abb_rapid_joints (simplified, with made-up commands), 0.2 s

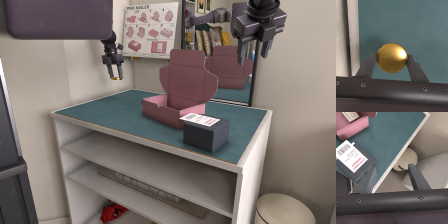R joints 77 76 -73 124 -62 -9 75, 497 -218 293, 48 30 -82, 80 -54 26, 60. L joints 60 66 -64 56 -73 -6 -88, 519 557 133, 16 -1 -99, 27 -96 5, 56. Torso joints 816. Base. Camera -113 -519 343, 65 69 -32, 73 -69 1
T_ROB_R: MoveAbsJ [77.3,75.9,-73.4,124.5,-61.6,-9.1,75.3], v10, fine, tool0;
T_ROB_R: g_MoveTo 60.4;
T_ROB_L: MoveAbsJ [60.2,65.9,-63.8,56.5,-73.3,-6.3,-88.0], v10, fine, tool0;
T_ROB_L: g_MoveTo 56.3;
Set_torso [816.2];
Set_base [0.0,0.0,0.0];

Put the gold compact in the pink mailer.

T_ROB_R: MoveAbsJ [77.3,75.8,-73.4,124.3,-61.6,-9.1,75.2], v10, fine, tool0;
T_ROB_L: MoveAbsJ [60.4,65.5,-63.9,55.9,-73.5,-6.4,-88.2], v20, fine, tool0;
T_ROB_L: g_MoveTo 53.7;
